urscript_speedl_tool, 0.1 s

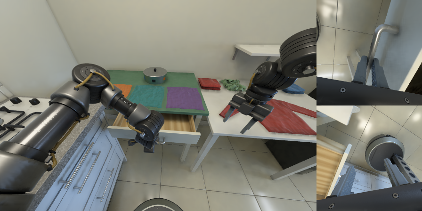R 315 347 275, -14 98 -10, 59 0 -81, 61. L -37 559 314, 3 92 40, 7 -40 91, 12. Base. Head -1 41. Camera 1318, 0 66 75, 100 0 0

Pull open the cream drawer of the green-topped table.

speedl(in_tool([0.000, 0.000, 0.000, 0.00, 0.00, 0.00]), a=5) # right
rq_move(113) # right
speedl(in_tool([-0.006, -0.029, -0.013, 0.13, -0.10, 0.04]), a=5) # left
rq_move(237) # left
set_base([0.000, 0.000, 0.00])
set_head([0.00, 0.00])
